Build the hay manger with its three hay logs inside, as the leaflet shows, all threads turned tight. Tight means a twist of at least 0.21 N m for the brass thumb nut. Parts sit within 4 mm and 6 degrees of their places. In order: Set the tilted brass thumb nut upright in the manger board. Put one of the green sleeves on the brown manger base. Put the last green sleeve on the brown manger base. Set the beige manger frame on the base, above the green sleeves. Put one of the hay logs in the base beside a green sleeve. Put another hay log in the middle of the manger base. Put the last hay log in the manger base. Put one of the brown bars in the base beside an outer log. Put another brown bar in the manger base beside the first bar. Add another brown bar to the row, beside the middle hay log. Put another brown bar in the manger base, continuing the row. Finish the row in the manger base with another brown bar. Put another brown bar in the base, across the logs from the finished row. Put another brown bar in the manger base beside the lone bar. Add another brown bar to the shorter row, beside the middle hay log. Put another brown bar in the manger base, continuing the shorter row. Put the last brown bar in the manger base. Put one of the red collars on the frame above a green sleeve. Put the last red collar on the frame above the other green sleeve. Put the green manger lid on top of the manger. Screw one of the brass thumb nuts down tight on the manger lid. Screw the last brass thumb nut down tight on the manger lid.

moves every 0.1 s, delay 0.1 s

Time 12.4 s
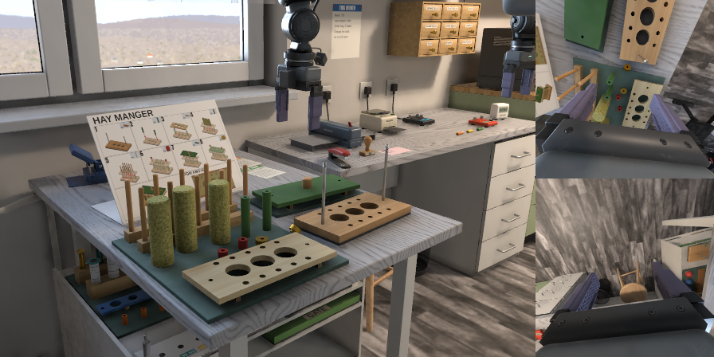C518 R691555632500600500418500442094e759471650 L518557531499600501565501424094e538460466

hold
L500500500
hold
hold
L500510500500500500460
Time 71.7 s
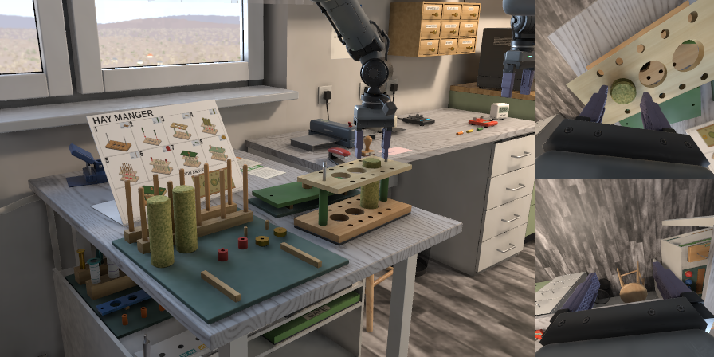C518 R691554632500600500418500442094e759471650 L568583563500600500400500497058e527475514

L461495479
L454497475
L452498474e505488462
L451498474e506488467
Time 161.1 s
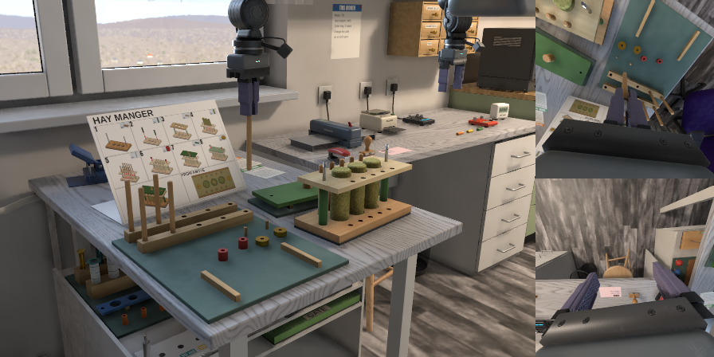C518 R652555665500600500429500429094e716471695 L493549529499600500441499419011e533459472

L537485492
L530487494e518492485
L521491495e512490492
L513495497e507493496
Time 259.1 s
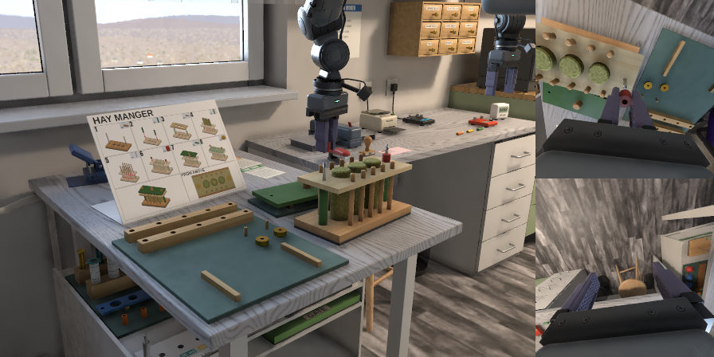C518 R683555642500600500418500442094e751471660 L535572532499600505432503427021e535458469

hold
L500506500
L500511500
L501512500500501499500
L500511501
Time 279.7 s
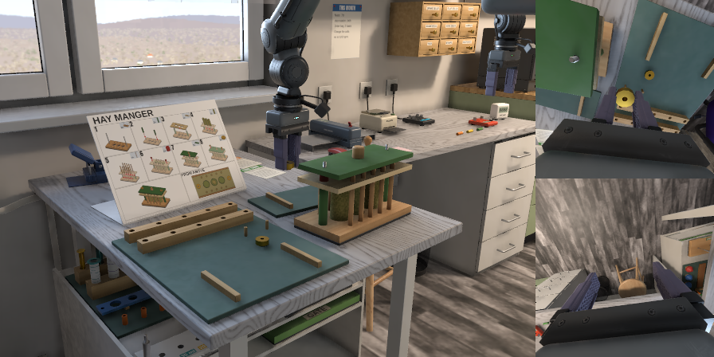C518 R683555642500600500418500442094e751471660 L514579527499600500428500431031e532461474

L542489531500511499500
L543490531500511500500
L543490531500511500500
L542490530499510500500e485509529
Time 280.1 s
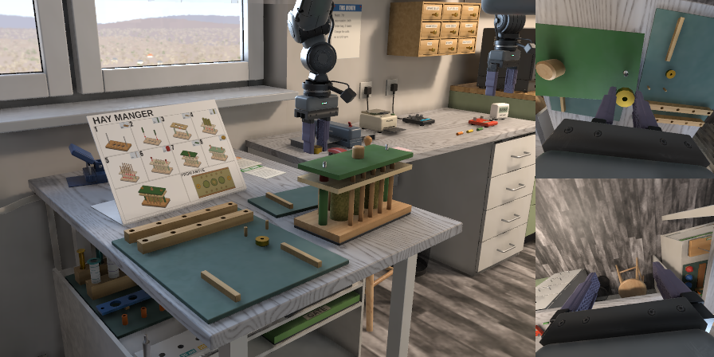C518 R683555642500600500418500442094e751471660 L529574538499600500419500441031e529463478

L543491531499511500500e483510536
L542491532500512500500e484511542
L543492531500512499500
L543492531500512499500
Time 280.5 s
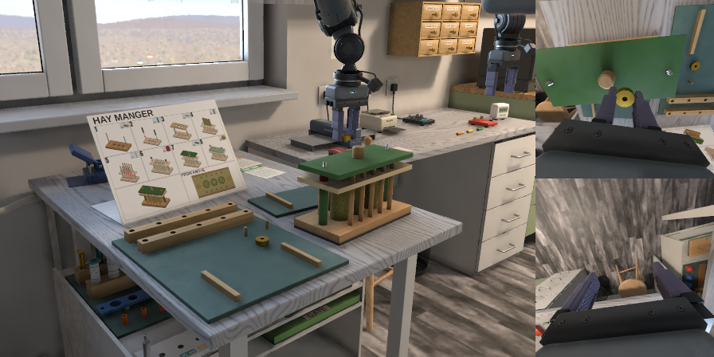C518 R683555642500600500418500442094e751471660 L548570552499600500410499456031e523467493

L543492531500511500500
L543493530500511500500e495508567
L537494527500511500500e498497566
L529495521499510500500e501492557
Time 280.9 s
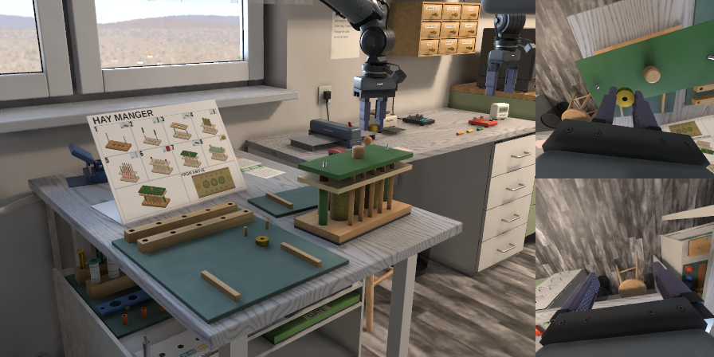C518 R683555642500600500418500442094e751471660 L570566566499600501403500474031e520473520

L521500514499506499500e504495540
L514507510
L508511506
L503511502
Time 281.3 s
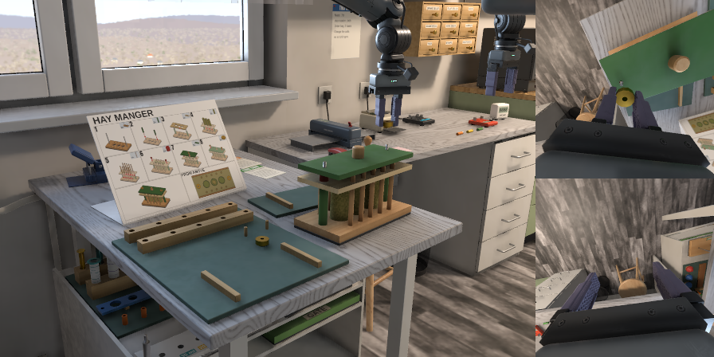C518 R683555642500600500418500442094e751471660 L580566574500600500401500484031e521472539

L500507500501501500500
hold
hold
hold
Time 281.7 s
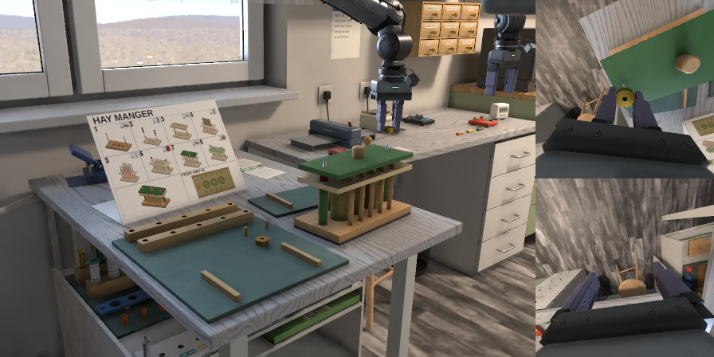C518 R683555642500600500418500442094e751471660 L581569574500600500401500484031e522474539

hold
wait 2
L500505501
L501511501
L501514501
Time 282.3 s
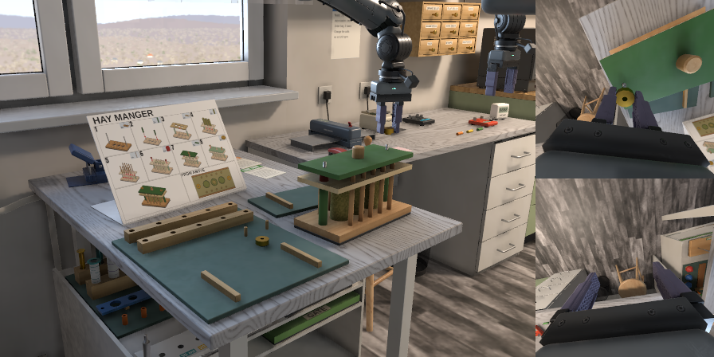C518 R683555642500600500418500442094e751471660 L581571574500600500401500484031e522474539

L500514501
L500511500
L500508500
L500507500499500500500
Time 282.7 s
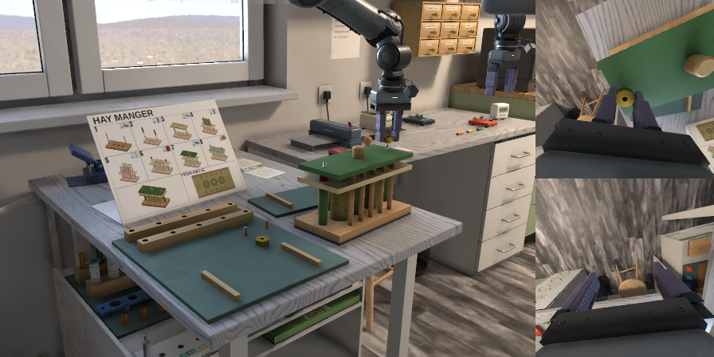C518 R683555642500600500418500442094e751471660 L581577575500600500401500484031e523478539

L500506500
L500505500
L500505500
hold
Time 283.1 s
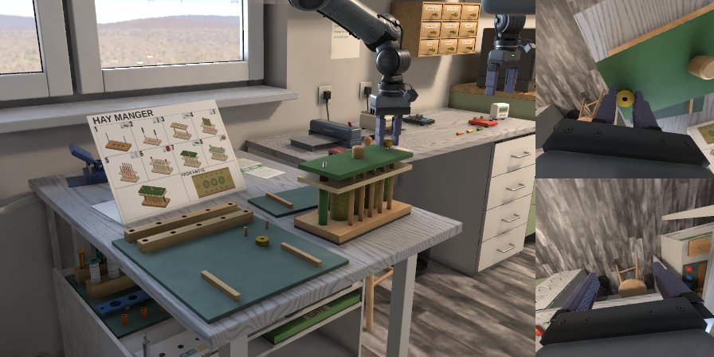C518 R683555642500600500418500442094e751471660 L581579575500600499401500484031e524480540

hold
hold
L501500500500513500500
L501500500500528500500e500495505
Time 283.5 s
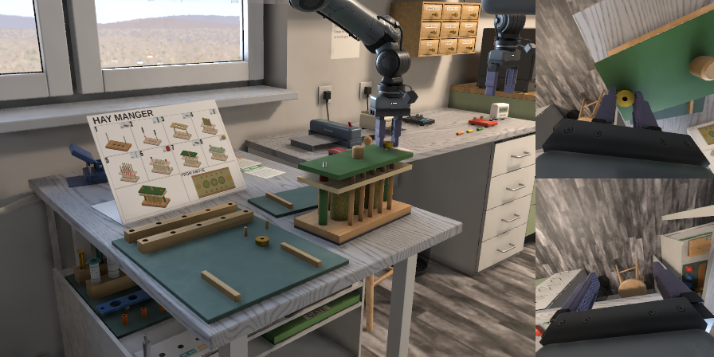C518 R683555642500600500418500442094e751471660 L581580574500600499401500487031e524480540

L501500500500540500500
L500500500500548500500
L500500500500552500500e500492507
L500500500500553500500
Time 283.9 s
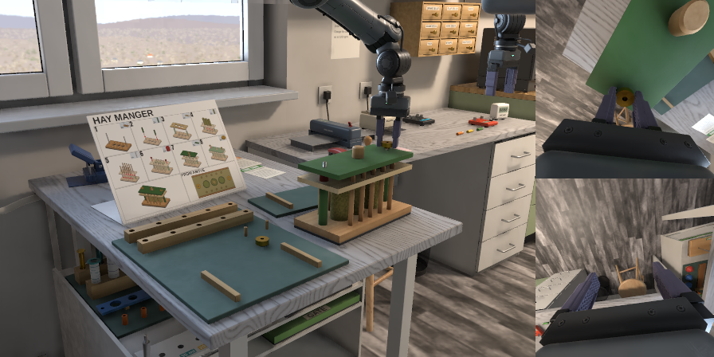C518 R683555642500600500418500442094e751471660 L581580574499600500413500549031e524478541

L500500500500553500500
L500500501499552500500e500493508
L500500501499552500500
L500500501500553500500e500491508
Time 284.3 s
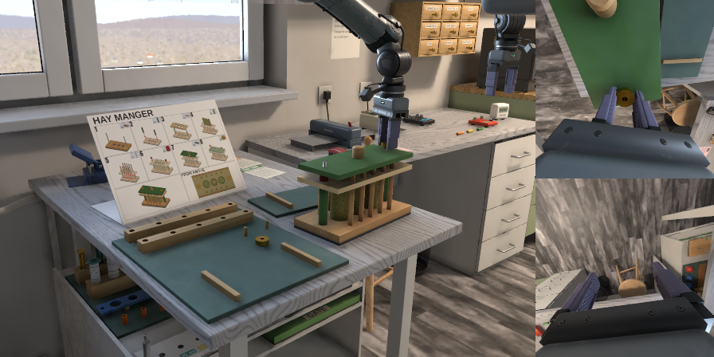C518 R683555642500600500418500442094e751471660 L581580574499600500475500597031e524475545

L499500501500553500500
L499500501500553500500
L500500502500552500500e500500500
L500500502500552500500
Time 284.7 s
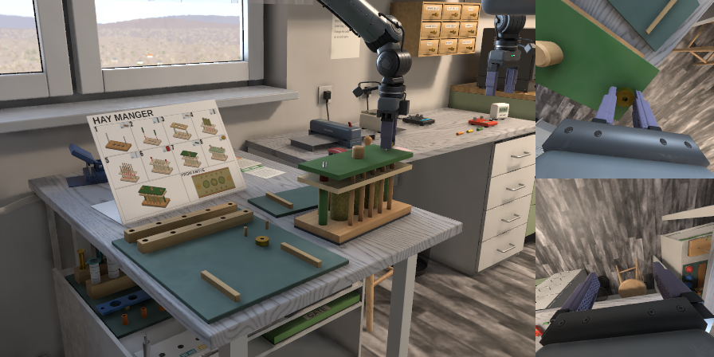C518 R683555642500600500418500442094e751471660 L581580574500600500553500585031e524472547

L500500502500553500500
L500500502500553500500e500503498
L500500502500552500500
L500500502500553500500
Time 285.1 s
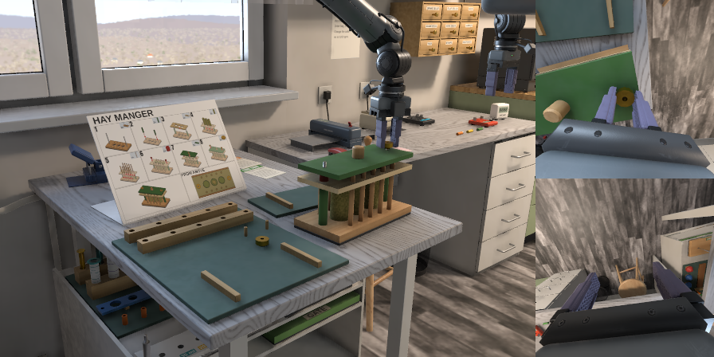C518 R683555642500600500418500442094e751471660 L581580574499600500598501521031e524472547

L500500502500553500500e500499501
L501500502500552500500e500505497
L501500502500552499500
L501500502500553499500
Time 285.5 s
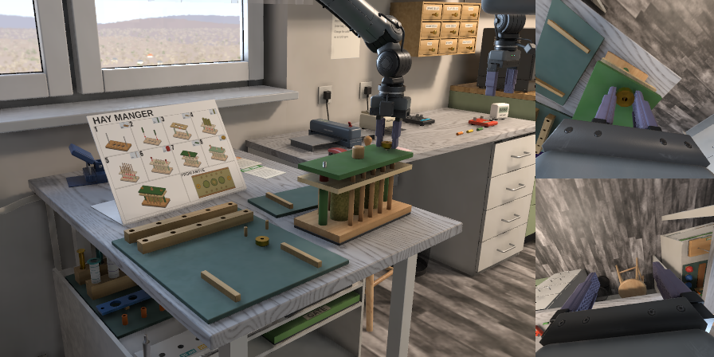C518 R683555642500600500418500442094e751471660 L581580574499600499583501445031e524472547

L501500502500553499500e500500499
L501500502500552499500
L501500502500553500500
L501500502500552500500
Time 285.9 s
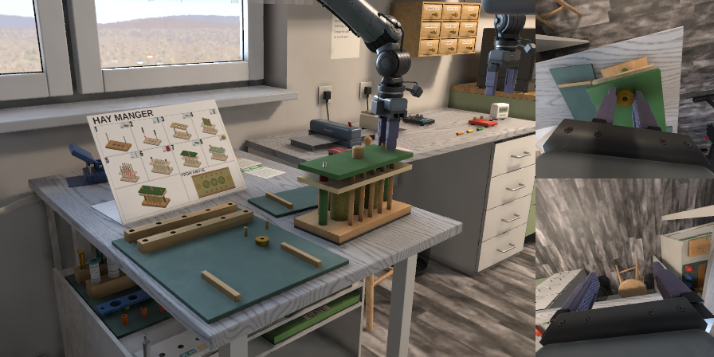C518 R683555642500600500418500442094e751471660 L581580574499600500518500402031e524471547

L501500501499544500500
L501500501499533500500
L501500501500518499500
L501500501500506499500
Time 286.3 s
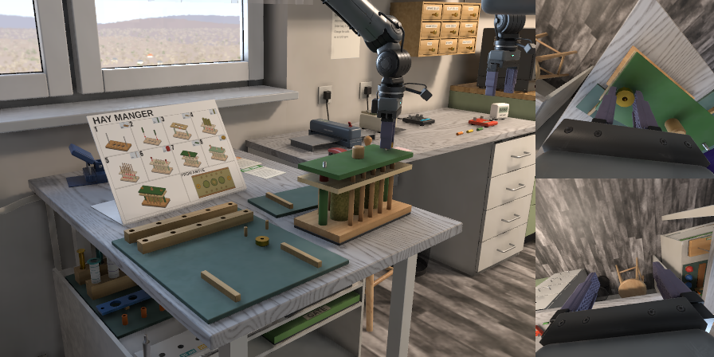C518 R683555642500600500418500442094e751471660 L581580574499600500459500409031e524469550

L501500501500501500500
hold
L501500501500500500510
hold
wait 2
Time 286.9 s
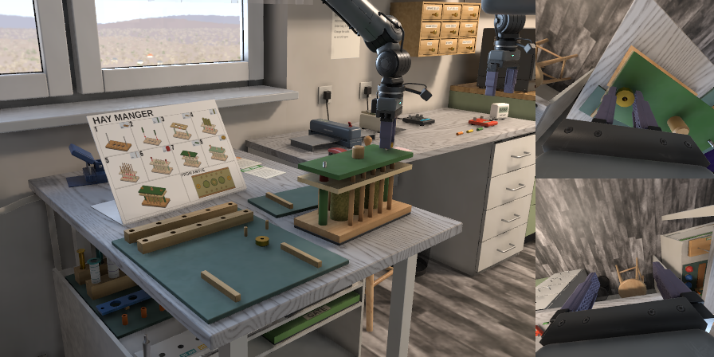C518 R683555642500600500418500442094e751471660 L581580574499600500457499410031e524469550

hold
hold
L500500499500497500500
L500500500500486500500
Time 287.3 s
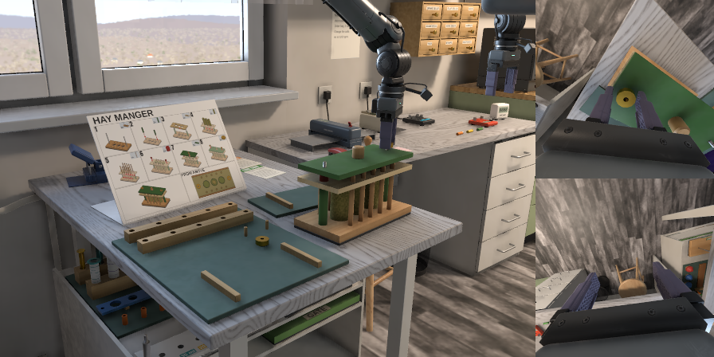C518 R683555642500600500418500442094e751471660 L581580575499600500457500410041e525469550

L500500500500472500500
L500500500500459500500
L500500500500450500500
L500500500500446500500e499506494
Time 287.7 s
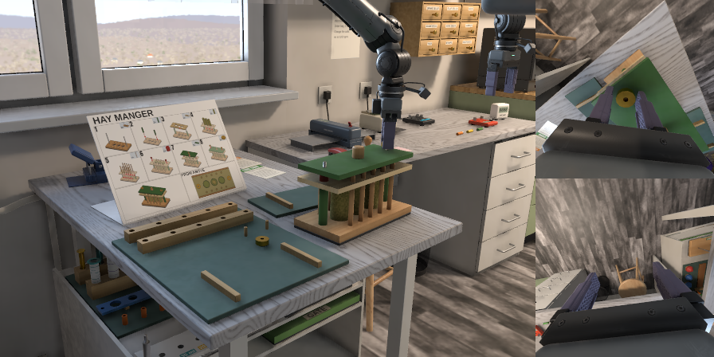C518 R683555642500600500418500442094e751471660 L581580575500600500495500400041e524471548

L500500500500445500500
L500500500501445501500
L500500500501445501500
L501500500500446500500
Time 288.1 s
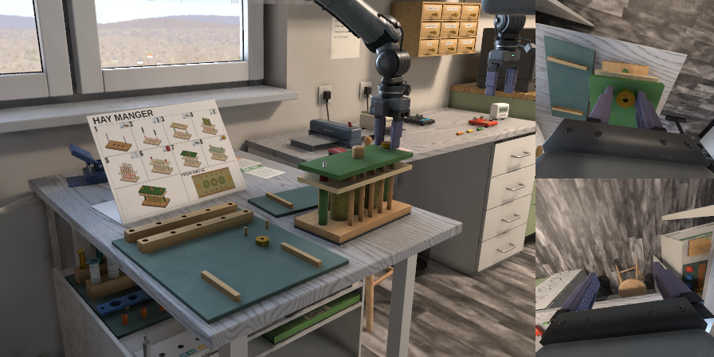C518 R683555642500600500418500442094e751471660 L581580575500600499563500422041e524474545

L500500500500446500500e500506495
L500500500500445500500
L500501500500445500500
L500501500500445501500e501507497
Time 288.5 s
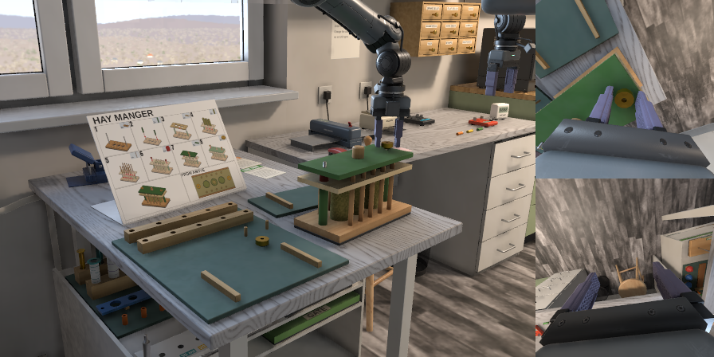C518 R683555642500600500418500442094e751471660 L581580575500600499600500505041e524478542

L500500500500446501500
L500500500501446500500
L500500500501445500500e500505494
L500500500500445500500
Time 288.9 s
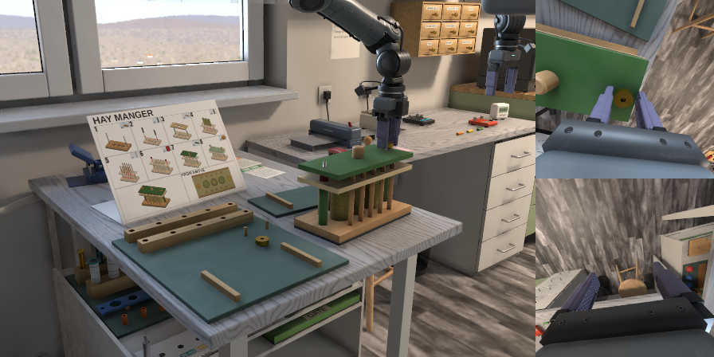C518 R683555642500600500418500442094e751471660 L581580575500600500571501570041e524481539

L500500501500445500500
L500500499500445500500
L500500499500445501500e501505497
L500500500500446501500
